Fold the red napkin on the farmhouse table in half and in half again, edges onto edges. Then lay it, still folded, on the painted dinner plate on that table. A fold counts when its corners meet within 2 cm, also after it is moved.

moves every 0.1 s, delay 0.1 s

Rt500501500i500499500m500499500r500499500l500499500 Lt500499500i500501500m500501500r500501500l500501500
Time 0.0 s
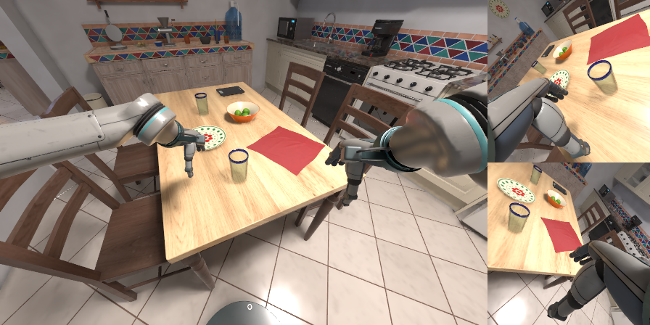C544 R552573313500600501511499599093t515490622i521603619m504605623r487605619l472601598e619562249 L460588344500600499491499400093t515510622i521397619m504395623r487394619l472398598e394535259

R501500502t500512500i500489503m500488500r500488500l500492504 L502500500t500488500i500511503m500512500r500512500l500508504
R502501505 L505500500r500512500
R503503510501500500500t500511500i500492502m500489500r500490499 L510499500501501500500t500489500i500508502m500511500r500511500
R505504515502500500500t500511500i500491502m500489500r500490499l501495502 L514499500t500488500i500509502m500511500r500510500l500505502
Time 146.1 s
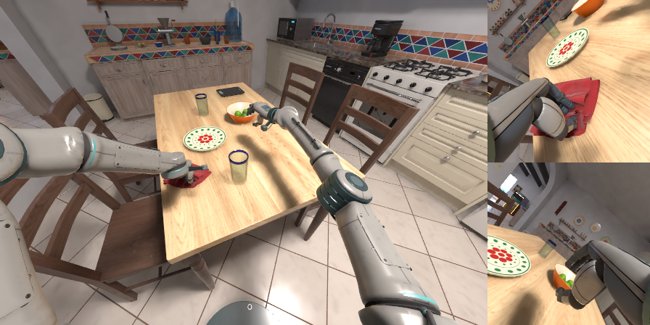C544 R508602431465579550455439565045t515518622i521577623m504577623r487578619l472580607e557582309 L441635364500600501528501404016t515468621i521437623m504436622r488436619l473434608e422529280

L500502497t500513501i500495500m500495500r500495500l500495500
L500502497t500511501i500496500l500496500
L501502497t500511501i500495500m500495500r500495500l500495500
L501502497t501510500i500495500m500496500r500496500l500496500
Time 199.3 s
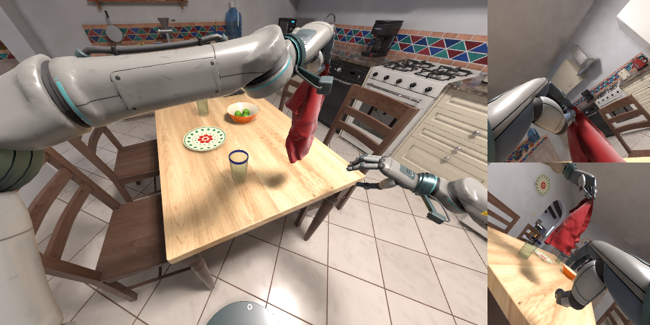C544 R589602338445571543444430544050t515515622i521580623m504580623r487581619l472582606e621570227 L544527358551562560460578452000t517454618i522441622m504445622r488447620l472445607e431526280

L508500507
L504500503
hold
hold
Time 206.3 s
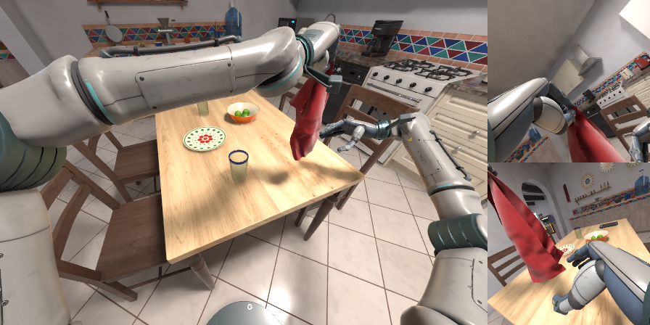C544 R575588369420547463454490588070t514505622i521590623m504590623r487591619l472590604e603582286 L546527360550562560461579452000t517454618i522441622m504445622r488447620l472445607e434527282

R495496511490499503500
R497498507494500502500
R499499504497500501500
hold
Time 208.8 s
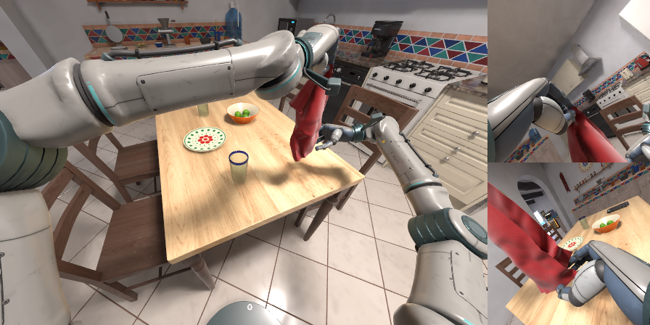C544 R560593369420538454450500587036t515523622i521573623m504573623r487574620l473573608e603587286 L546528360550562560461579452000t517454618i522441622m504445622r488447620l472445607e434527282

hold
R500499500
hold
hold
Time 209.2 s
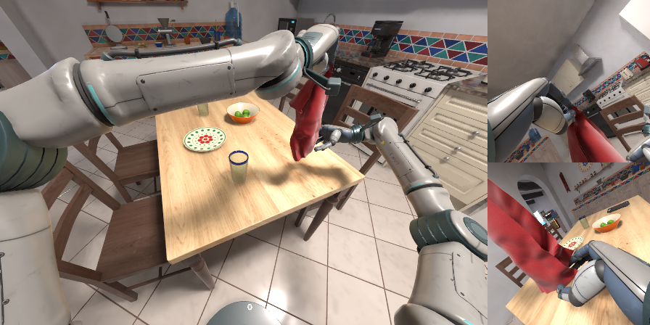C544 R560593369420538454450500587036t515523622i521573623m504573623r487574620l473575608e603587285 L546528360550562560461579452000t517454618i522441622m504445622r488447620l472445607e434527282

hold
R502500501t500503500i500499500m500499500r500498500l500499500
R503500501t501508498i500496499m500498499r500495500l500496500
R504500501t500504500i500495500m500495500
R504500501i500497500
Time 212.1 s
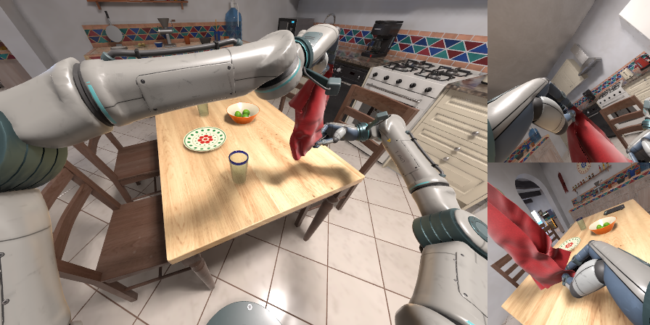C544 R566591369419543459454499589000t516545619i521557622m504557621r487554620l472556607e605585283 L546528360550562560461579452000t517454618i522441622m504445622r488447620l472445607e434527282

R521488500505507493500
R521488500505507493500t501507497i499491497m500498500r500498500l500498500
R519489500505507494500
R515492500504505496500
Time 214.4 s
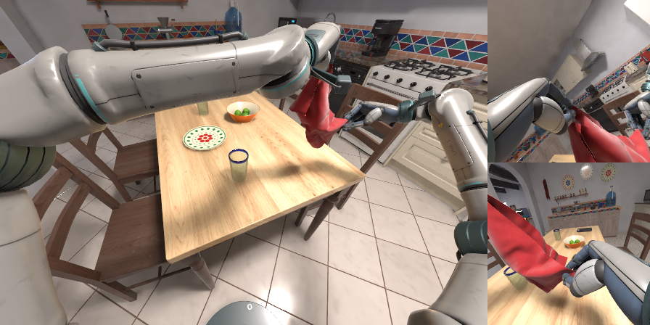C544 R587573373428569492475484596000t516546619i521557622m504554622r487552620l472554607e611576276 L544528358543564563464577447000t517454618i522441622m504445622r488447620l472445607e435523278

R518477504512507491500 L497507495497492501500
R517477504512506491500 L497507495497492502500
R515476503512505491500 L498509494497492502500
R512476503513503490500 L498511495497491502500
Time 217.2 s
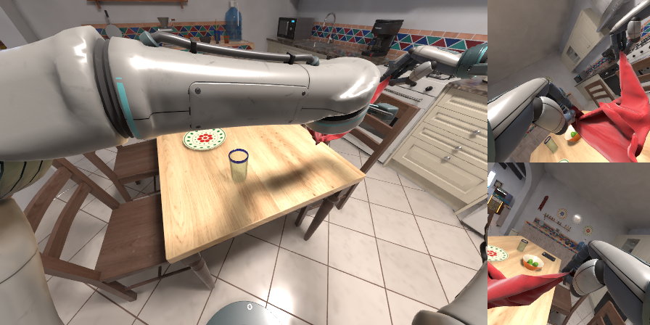C544 R602543378463581545469443576000t515546619i521557622m504554622r487552620l472554607e612568272 L541543353514576563484564425000t517454618i522441622m504445622r488447620l472445607e450516269

L499501500
R500500500500499500500 L497501498
R501501501499499501500 L494502496501502499500
R502501501499498502500 L489503494503505499500
R503502501499498503500 L485504493504506499500
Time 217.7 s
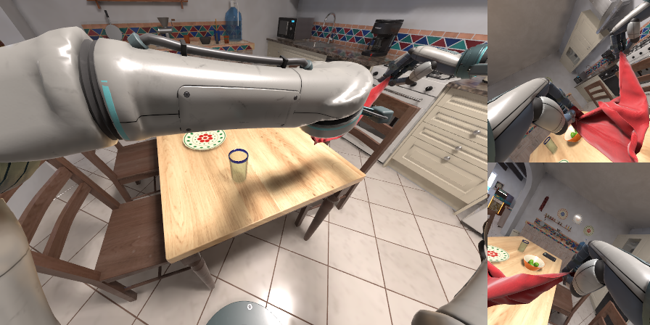C544 R603543379462581544468444576000t515546619i521557622m504554622r487552620l472554607e611568273 L539544351516576564483566426000t517454618i522441622m504445622r488447620l472445607e447516269

R504502502498498503500 L483505491504507498500
R504503502498498503500 L484506490504507498500
R503503502499498503500 L484506491505507499500
R504503502499497502500 L484506491505507499500e470506501
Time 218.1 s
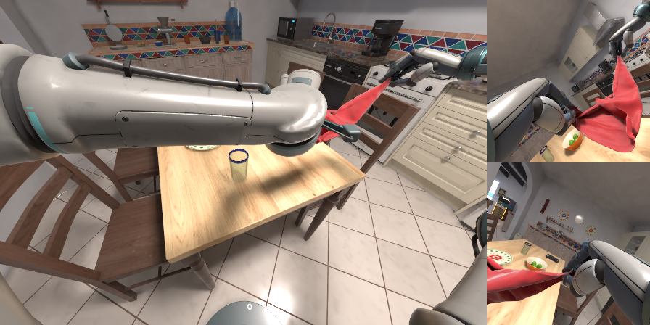C544 R604545379456580541469444576000t515546619i521557622m504554622r487552620l472554607e610567276 L532546347525570567476572434000t517454618i522441622m504445622r488447620l472445607e433516267

R504502502498497502500 L484505491504507498500
R503502502498498503500 L484505492504507498500
R503502502 L488504493503506499500
R503501501499499501500 L492503495502504500500
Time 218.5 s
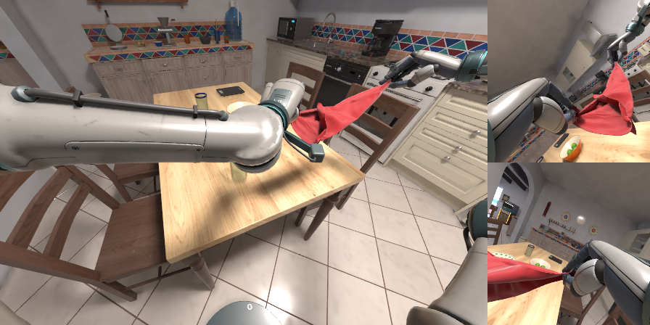C544 R606546380452579537468444577000t515546619i521557622m504554622r487552620l472554607e608566279 L526548343534565568472576442000t517454618i522441622m504445622r488447620l472445607e421520267

L497502498
L499501500
hold
hold
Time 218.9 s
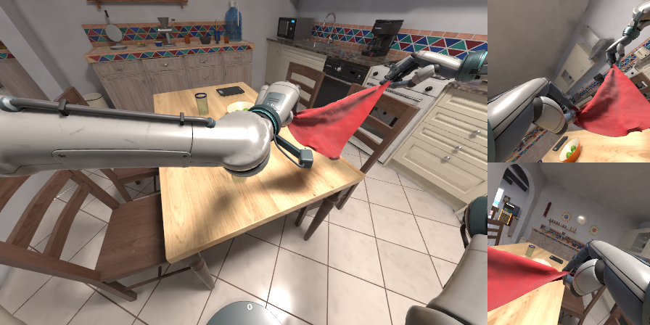C544 R606546380451579536468445577000t515546619i521557622m504554622r487552620l472554607e607565279 L525549343535564568471576443000t517454618i522441622m504445622r488447620l472445607e419521267

hold
hold
hold
hold
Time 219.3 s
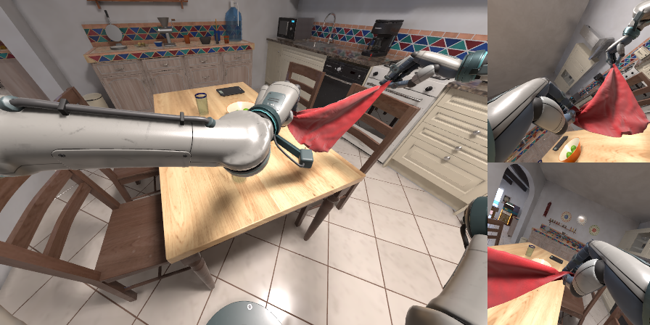C544 R606546380451579536468445577000t515546619i521557622m504554622r487552620l472554607e607565279 L525548343535564568471576443000t517454618i522441622m504445622r488447620l472445607e420521267

hold
hold
hold
hold
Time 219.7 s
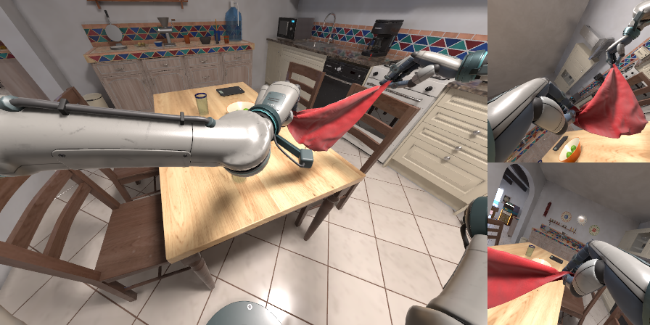C544 R606546380451579536468445577000t515546619i521557622m504554622r487552620l472554607e607565279 L525548343535564568471576443000t517454618i522441622m504445622r488447620l472445607e420521267

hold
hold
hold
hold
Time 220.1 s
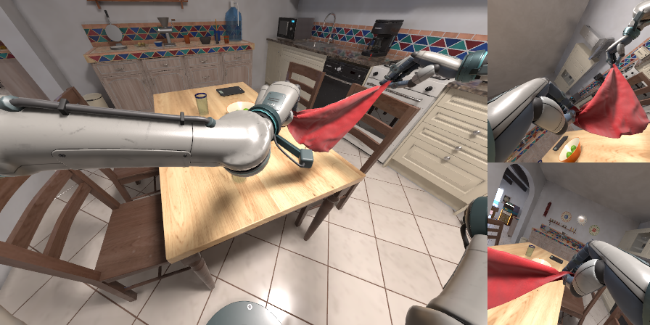C544 R606546380451579536468445577000t515546619i521557622m504554622r487552620l472554607e607565279 L525548343535564568471576443000t517454618i522441622m504445622r488447620l472445607e420521267

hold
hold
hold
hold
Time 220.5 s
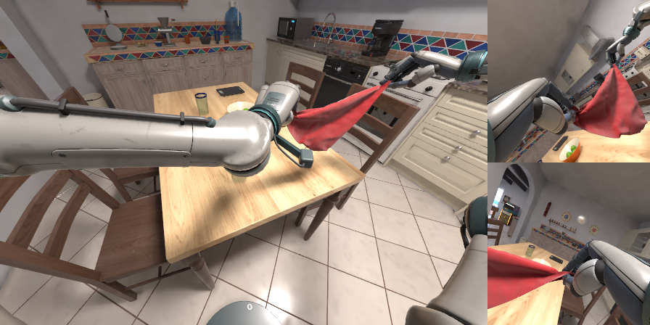C544 R606546380451579536468445577000t515546619i521557622m504554622r487552620l472554607e607565279 L525548343535564568471576443000t517454618i522441622m504445622r488447620l472445607e420521267

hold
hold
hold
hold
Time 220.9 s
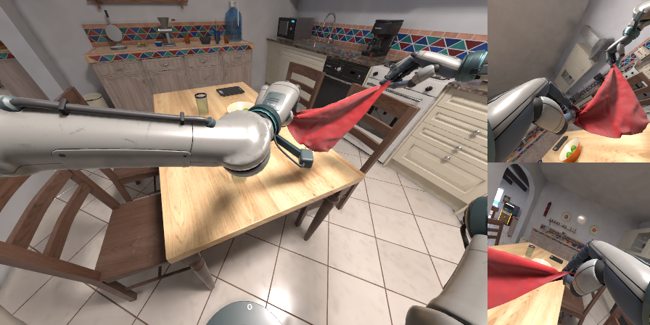C544 R606546380451579536468445577000t515546619i521557622m504554622r487552620l472554607e607565279 L525548343535564568471576443000t517454618i522441622m504445622r488447620l472445607e420521267

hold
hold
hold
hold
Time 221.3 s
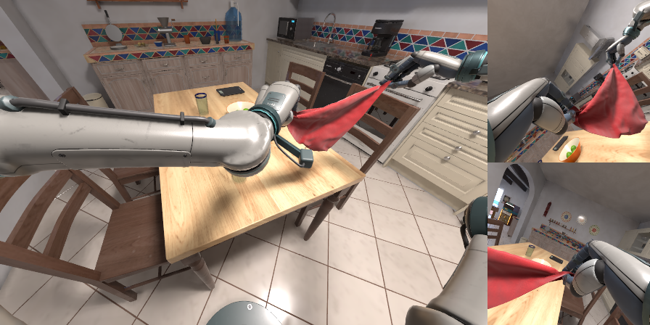C544 R606546380451579536468445577000t515546619i521557622m504554622r487552620l472554607e607565279 L525548343535564568471576443000t517454618i522441622m504445622r488447620l472445607e420521267

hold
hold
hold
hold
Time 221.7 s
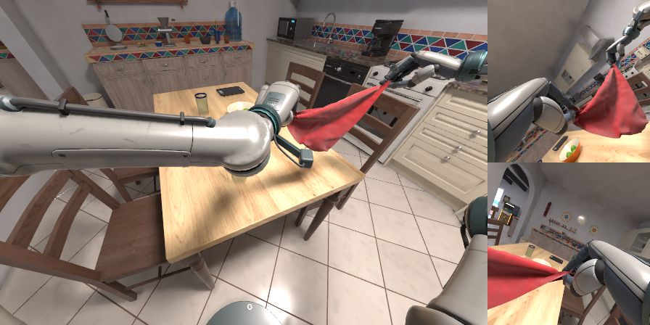C544 R606546380451579536468445577000t515546619i521557622m504554622r487552620l472554607e607565279 L525548343535564568471576443000t517454618i522441622m504445622r488447620l472445607e420521267

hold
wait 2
R498497499 L501504500498500498500
R496494498500500499500 L503508501495499495500
R493490497501501498500 L504513502492498493500
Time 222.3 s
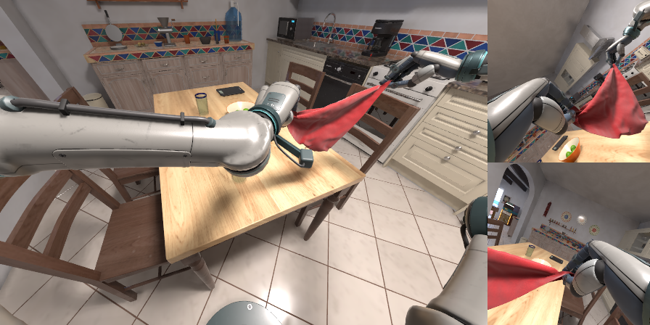C544 R605545380451579536468445577000t515546619i521557622m504554622r487552620l472554607e607565279 L525550343536565567473576441000t517454618i522441622m504445622r488447620l472445607e420521268

R491486496501501497500 L506516502490498491500
R489484495501500497500 L507519502489499489500
R488484495501500497500 L507520502489498489500
R489484495501501497500 L507521502488498489500
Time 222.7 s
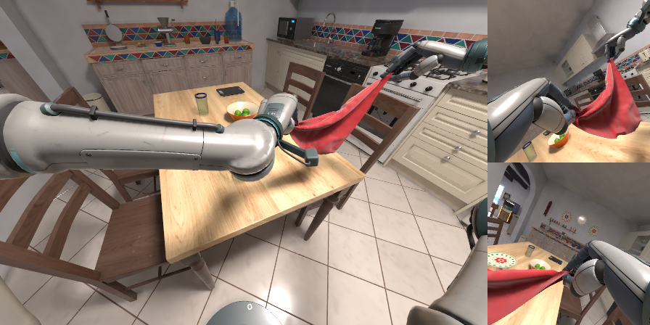C544 R602540378454581538466445576000t515546619i521557622m504554622r487552620l472554607e607563278 L528556343543569559483570431000t517454618i522441622m504445622r488447620l472445607e421523272

R489483494501501497500 L508520502488498489500
R489484494501501497500 L508520502488498489500
R488485495501501496500 L508521503488498489500
R489486496501501496500 L510523504489498489500
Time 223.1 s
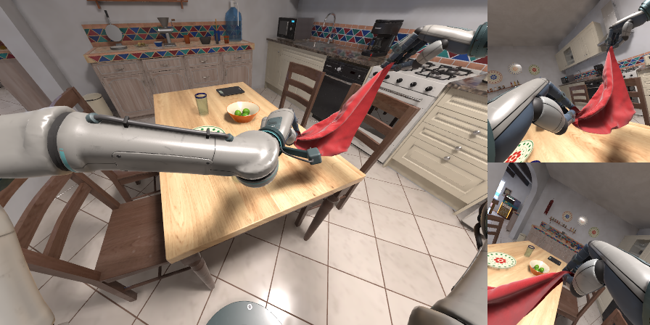C544 R597532376460582540464446576000t515546619i521557622m504554622r487552620l472554607e607560277 L532566344554570546498556417000t517454618i522441622m504445622r488447620l472445607e423529281

R489488496501501497500 L513526505489499489500e507519521
R488492495501501497500 L517528506489499490500e511521523
R489495495500501496500 L520529508490498490500e515521522
R489495495500501496500 L522531508490498491500e518522521
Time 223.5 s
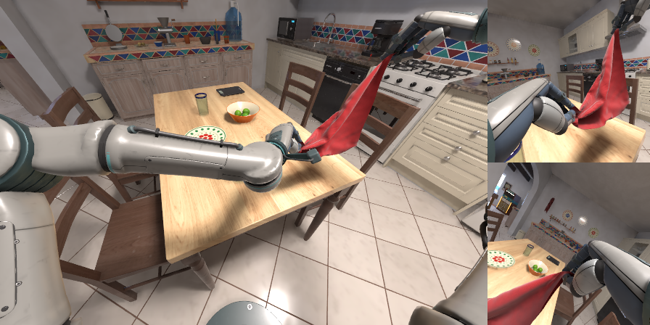C544 R592527374465584542463447576000t515546619i521557622m504554622r487552620l472554607e608559276 L539578346564568536508541409000t517454618i522441622m504445622r488447620l472445607e428538290

R489495495501501496500 L522532508490499491500
R488495495501501496500 L521531508490499490500
R488495495501501496500 L521531508490498490500
R488495495501501496500 L521530508490498491500
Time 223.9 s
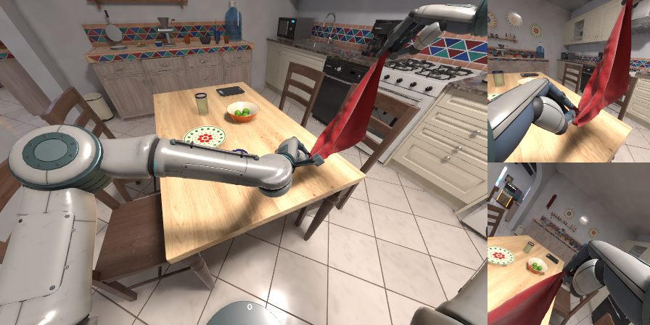C544 R588526372470585543461448576000t515546619i521557622m504554622r487552620l472554607e608558275 L547590349572564529514527405000t517454618i522441622m504445622r488447620l472445607e434546296

R490496495500501497500e499500501 L520528507491498492500
R492497496500501497500 L515522505493499493500
R494498498 L510515504496499495500i499512496
R497498499 L505507502498500498500t500495498i499508498m500501499r500498500l500498500
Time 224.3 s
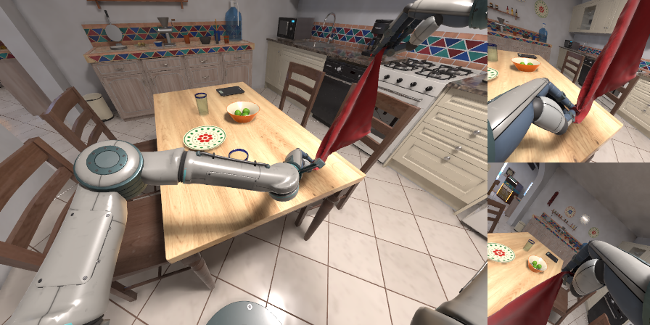C544 R583523370476587544459450576000t515546619i521557622m504554622r487552620l472554607e608558275 L557602351579557522519511402000t517454618i522441622m504445622r488447620l472445607e441558302

L501502500t499505502i499502500m500496500r500493500l499493501
Lt498513504i499497501m500493501l498489501
Lt499514504i500496501m500493501r500493500l500493500
Lt499510502m500496501r500495500l501496500
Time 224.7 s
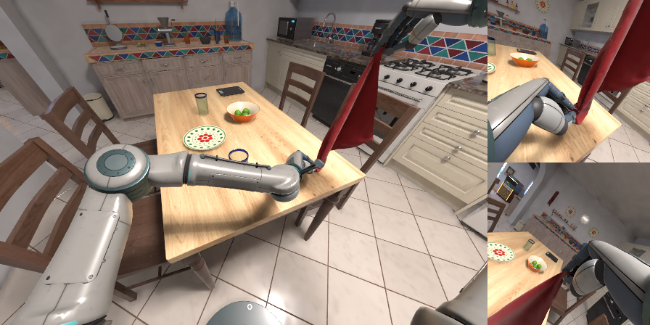C544 R583523370476587544459450576000t515546619i521557622m504554622r487552620l472554607e608558275 L557603352580557521519510402007t515461621i521440622m504440623r488441620l471437608e442559302

L500500500t500504500m500499500
hold
Lt500504500i500495500m500496500r500495500l500495500
Lt500505500m500495500
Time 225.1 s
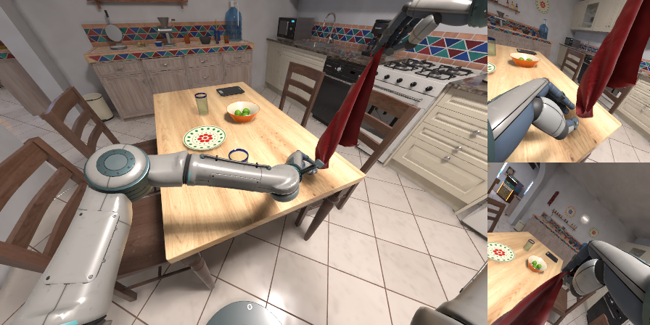C544 R583523370476587544459450576000t515546619i521557622m504554622r487552620l472554607e608558275 L557603352580557521519510402016t515468622i521437623m504437623r487437620l472435608e442559302

Lt500504500
hold
hold
hold
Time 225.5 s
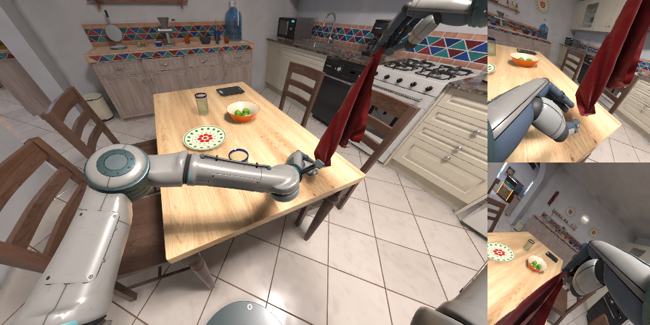C544 R583523370476587544459450576000t515546619i521557622m504554622r487552620l472554607e608558275 L557603352580557521519510402025t515472622i521433623m504432623r487432620l472431608e442559302

Lt500505500i500495500m500495500r500495500l500495500
Li500494500
Li500496500
Li500498499
